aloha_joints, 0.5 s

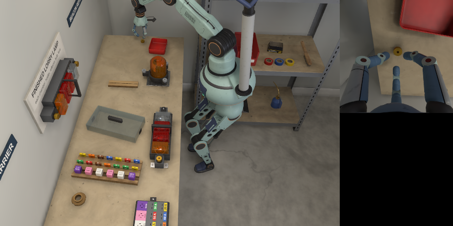R joints 56 53 68 7 55 -108, 335 -529 62, -1 -1 -100, 67 74 -1, 36, tips 0 -26 147, 22 13 146, -23 13 147. Torso joints 271. Base. Camera 539 1276 1323, -14 -64 -76, -98 22 0
[0.970, 0.929, 1.182, 0.128, 0.951, -1.880, 0.25, 0.000, -0.026, 0.147, 0.022, 0.013, 0.146, -0.023, 0.013, 0.147, 0.271, 0.000, 0.000, 0.000]

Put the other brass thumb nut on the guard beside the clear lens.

[0.966, 0.973, 1.203, 0.151, 0.888, -1.896, 0.25, 0.000, -0.026, 0.147, 0.023, 0.013, 0.147, -0.023, 0.013, 0.147, 0.271, 0.000, 0.000, 0.000]
